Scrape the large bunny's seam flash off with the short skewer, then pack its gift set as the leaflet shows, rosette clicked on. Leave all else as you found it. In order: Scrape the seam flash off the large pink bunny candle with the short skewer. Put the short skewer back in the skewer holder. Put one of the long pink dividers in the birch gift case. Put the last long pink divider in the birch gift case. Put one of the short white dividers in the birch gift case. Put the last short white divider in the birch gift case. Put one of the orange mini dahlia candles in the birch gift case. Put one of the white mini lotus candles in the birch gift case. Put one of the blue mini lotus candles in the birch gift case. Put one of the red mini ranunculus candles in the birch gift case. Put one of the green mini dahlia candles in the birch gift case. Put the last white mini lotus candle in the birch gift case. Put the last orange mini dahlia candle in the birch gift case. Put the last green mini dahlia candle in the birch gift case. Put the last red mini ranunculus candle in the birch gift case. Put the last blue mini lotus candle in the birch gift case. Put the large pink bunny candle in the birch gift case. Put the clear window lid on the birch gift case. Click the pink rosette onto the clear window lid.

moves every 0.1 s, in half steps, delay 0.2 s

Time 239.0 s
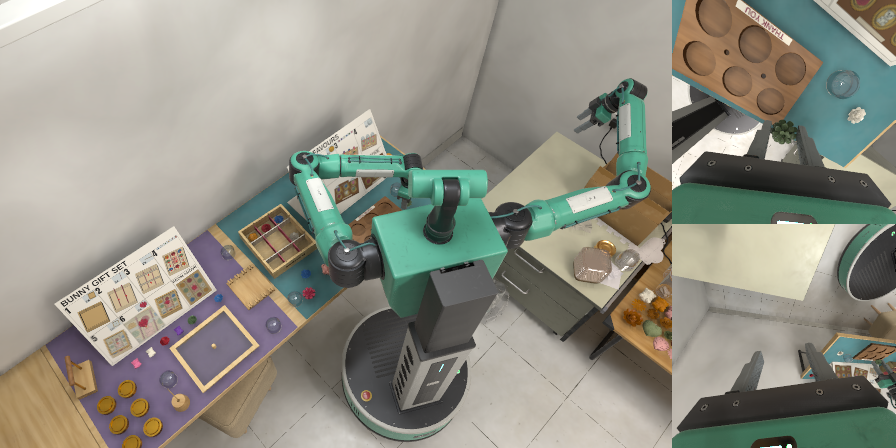C557 R720842577459589518459500409062e719810478 L554885521501600501542499591037e458819509

L371500468500490500500
L369500470498490502500
L369500470498490502500e398488405
L371500470500490500500e402488392
L372500472500490500500e410490384
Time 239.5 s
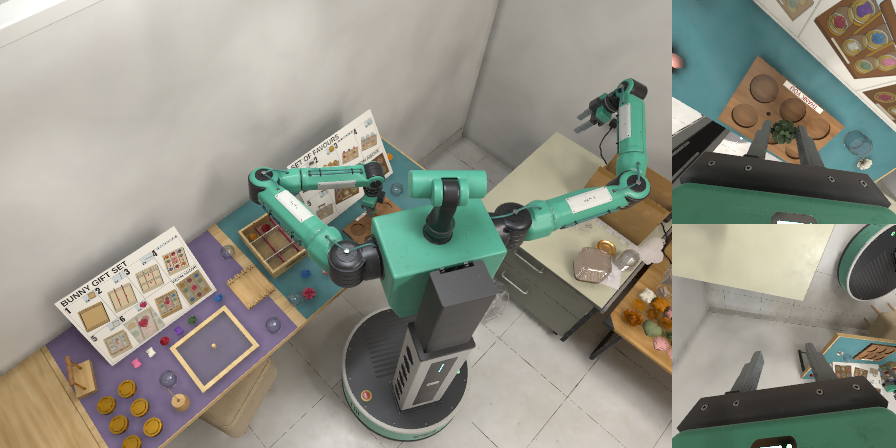C557 R720842577459589518459500409062e719810478 L520885513500600500534500594037e428816486

L372500473500490500500e422488379
L372498475500488502500
L372498475500488502500
L370498476500490500500
L370500476500490500500
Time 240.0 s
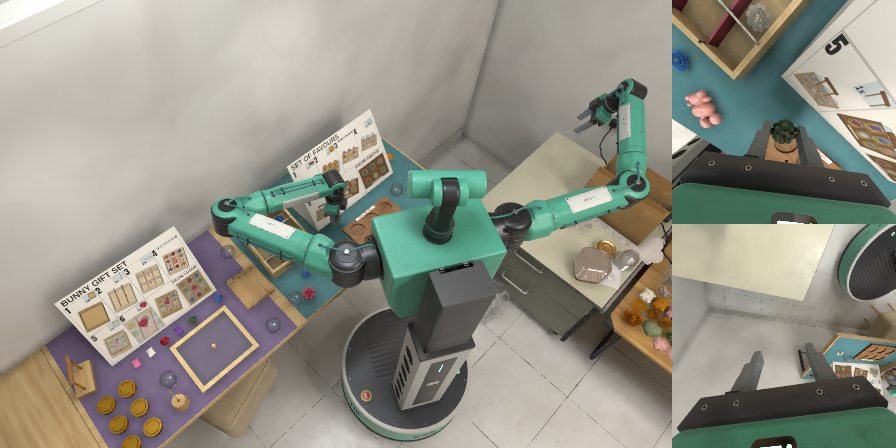C557 R720842577459589518459500409062e719810478 L486885506500600501524499597037e407814452

L374504481500490502500
L383508489500490502500e489496417
L409522513498490500500e494494462
L437532533500492500500
L465532536500496502500
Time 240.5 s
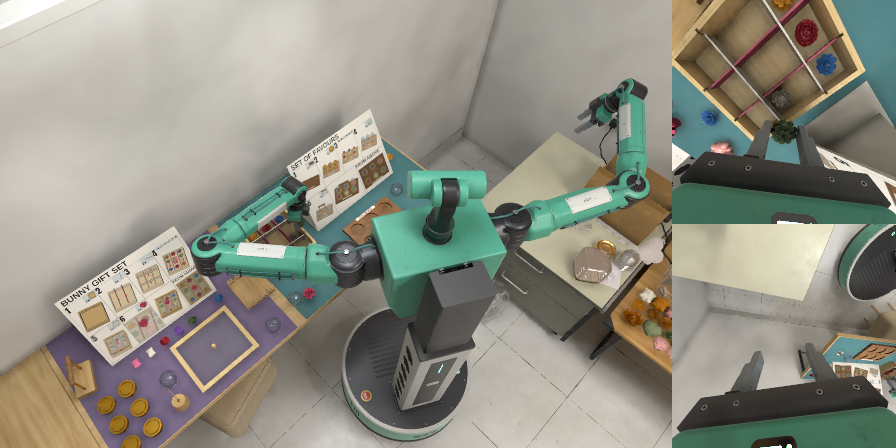C557 R720841577459589519459500409062e719810479 L452887503501600501514499599037e402813426

L483522526500498502500
L492512512
L496502503502498500500
hold
hold
